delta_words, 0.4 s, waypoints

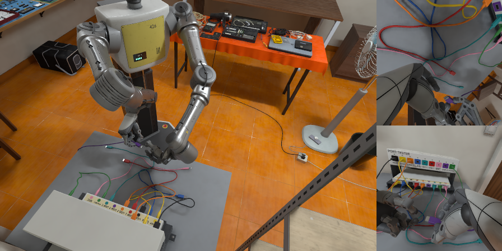R -211 819 579, 31 90 -31, -59 -7 -80, 3, tips 18 38 122, 19 65 123, 7 48 68, -11 47 60. L -162 813 553, -84 0 55, 5 -99 8, 15, tips 16 -28 123, 17 -73 124, 7 -47 80, -11 -44 71. Base. Camera 923, 3 76 65, 100 -4 0

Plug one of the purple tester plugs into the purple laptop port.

R close 2t503508497i501491496m500500500r500500500 L open 1t500500500i500500500m500500500r500500500 B500500500
